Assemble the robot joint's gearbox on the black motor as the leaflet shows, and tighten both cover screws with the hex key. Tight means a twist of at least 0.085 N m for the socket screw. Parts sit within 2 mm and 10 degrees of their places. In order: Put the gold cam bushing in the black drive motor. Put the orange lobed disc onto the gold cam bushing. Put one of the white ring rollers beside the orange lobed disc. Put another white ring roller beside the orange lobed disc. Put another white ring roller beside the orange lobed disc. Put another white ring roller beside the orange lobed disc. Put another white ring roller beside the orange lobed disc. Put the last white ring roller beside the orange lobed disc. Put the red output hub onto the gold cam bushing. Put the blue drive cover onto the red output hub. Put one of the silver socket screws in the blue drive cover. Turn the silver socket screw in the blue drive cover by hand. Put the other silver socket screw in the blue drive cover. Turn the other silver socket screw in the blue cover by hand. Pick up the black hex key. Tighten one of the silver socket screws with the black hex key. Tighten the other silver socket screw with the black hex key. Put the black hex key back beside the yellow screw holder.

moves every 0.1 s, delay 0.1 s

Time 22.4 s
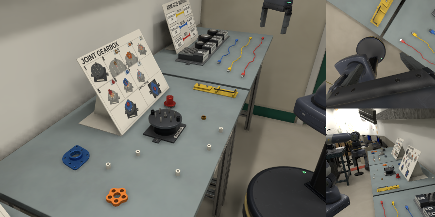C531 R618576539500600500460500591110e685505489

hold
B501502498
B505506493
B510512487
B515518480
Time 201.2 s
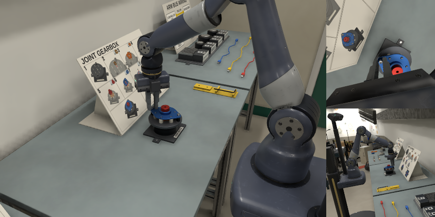C531 R493625462500600500591500540014e551516425

R500499500500445499500
R500499500500444500500
R501500500500444500500
R501499500500445500500
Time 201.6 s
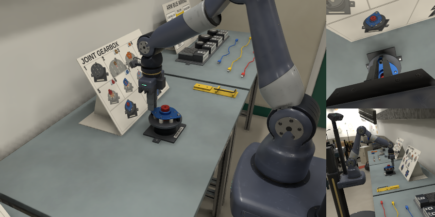C531 R493625462500600500531500595014e551516425

R501499500500445499500
R501499500500445500500
R501500500500444500500
R501499500500445500500
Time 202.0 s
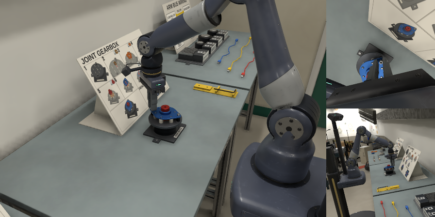C531 R493625462500600500450500587014e551516425

R500499500500445500500
R500499500501444500500
R501500500501445500500
R501499500500444499500
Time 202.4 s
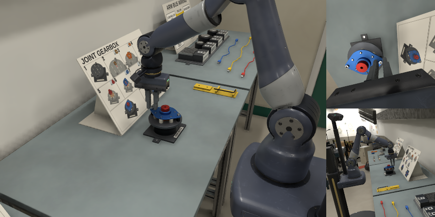C531 R493625462500600500402500521014e551516425

R501499500500445499500
R501499500500445500500
R501499500500449500500
R501500500500467500500
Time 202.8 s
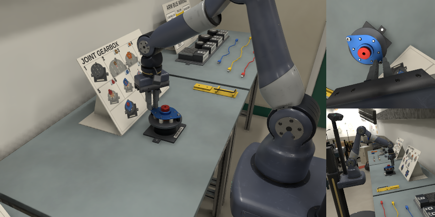C531 R493625462500600500418500442014e551516425

hold
hold
hold
R501499500500502500493
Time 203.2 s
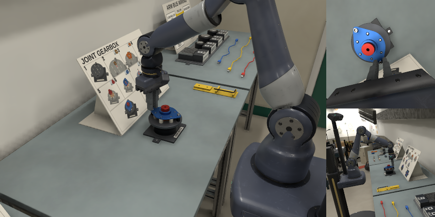C531 R493625462500600500431500428014e551516425

R501499500500507500500
R500499500500525500500
R500499500500545501496
R500499500500554501500
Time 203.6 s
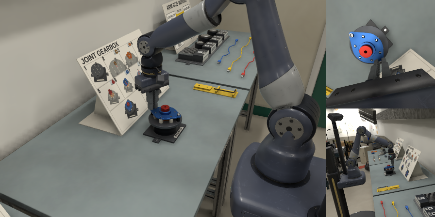C531 R493625462501600500414501448009e551516425

R500499500500555501500
R500499500500555500500
R501499500500555500500
R501499500500556501500
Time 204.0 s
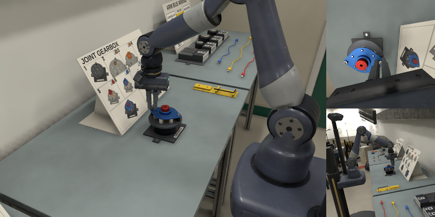C531 R493625462501600500404501529009e551516425

R501499500500556501500
R501500500500556500500
R501500499500555500500
R501500499500556500500
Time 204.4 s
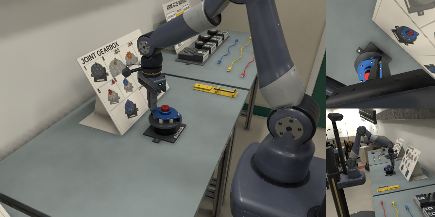C531 R493625462500600501467500594009e551516425

R501500499500556501500
R502500499500556501500
R502500499499555501500
R502500499499555500500
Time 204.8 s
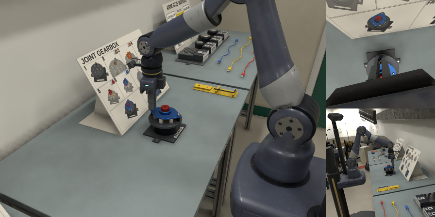C531 R493625462500600501539499592009e551516425

R501500498499555500500
R501500498499555500500
R501500498499556501500
R501500498500556501500
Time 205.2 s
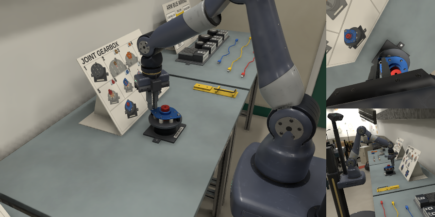C531 R493625463500600500594499533009e550516425

R501500498500556501500
R501500498499555501500
R500500498499556501500
R500500498499556500500
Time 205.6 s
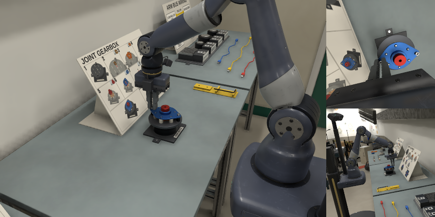C531 R493625462500600501587500451009e551516425

R500500498499556500500
R500500498500556501500
R500500498500556501500
R500500499500555501500
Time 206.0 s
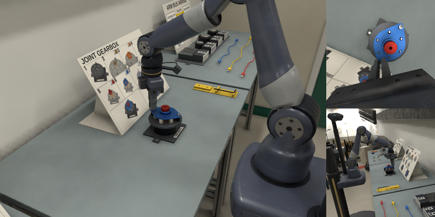C531 R494625462501600501521501402009e551516425

R500500499500551501500
R500500499500531501500
R500500499500511500500
R500500499499502500500
